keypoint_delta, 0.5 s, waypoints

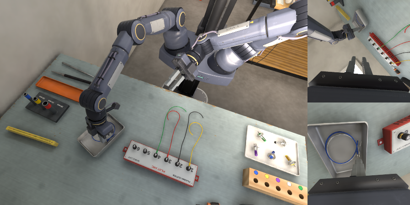R -179 713 211, 0 95 -33, 77 -21 -60, 0. L 97 535 382, -62 33 -71, 66 71 -25, 20. Camera 1623, 5 87 49, 100 -6 0

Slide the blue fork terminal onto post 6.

R474512514532497490543483478 L500500500
